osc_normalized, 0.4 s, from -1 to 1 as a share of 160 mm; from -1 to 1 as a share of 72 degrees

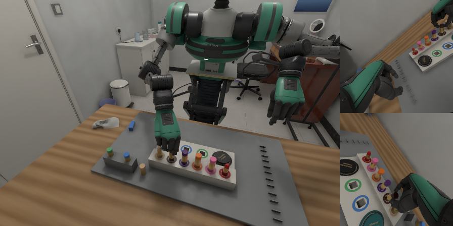R 592 -56 889, 0 0 -100, 86 50 -1, 10, tips 15 29 124, 15 64 125, 7 45 63, -10 42 56, -22 41 51. L 427 243 971, -1 -1 -100, -100 -1 1, 15, tips 15 -26 125, 16 -68 126, 6 -43 74, -10 -40 66, -21 -39 60. Base. Camera 928 51 1292, -77 -26 -59, -32 95 0

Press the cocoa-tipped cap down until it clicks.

[0.001, 0.000, 0.059, 0.000, 0.000, 0.000, 0.79, -0.001, 0.007, 0.006, 0.000, -0.008, 0.007, -0.006, -0.008, 0.073, 0.001, -0.007, 0.060, 0.003, -0.012, 0.057, 0.000, 0.000, 0.000, 0.000, 0.000, 0.000, 0.69, 0.000, 0.000, 0.000, 0.000, 0.000, 0.000, 0.000, 0.000, 0.000, 0.000, 0.000, 0.000, 0.000, 0.000, 0.000, 0.000, 0.000, 0.000]
